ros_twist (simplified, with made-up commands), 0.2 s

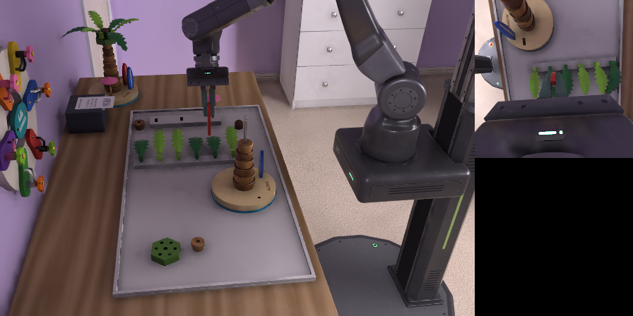R 542 -111 154, 0 37 -93, 100 0 0, 7. Base. Camera 625 1091 838, -11 -81 -57, -99 12 2

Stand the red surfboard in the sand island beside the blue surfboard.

twist: {linear: {x: -0.161, y: 0.208, z: -0.020}, angular: {x: 0.00, y: 0.00, z: 0.00}}
gripper: {position: 0.000}
cmd_vel: {linear: {x: 0.000, y: 0.000}, angular: {z: 0.00}}
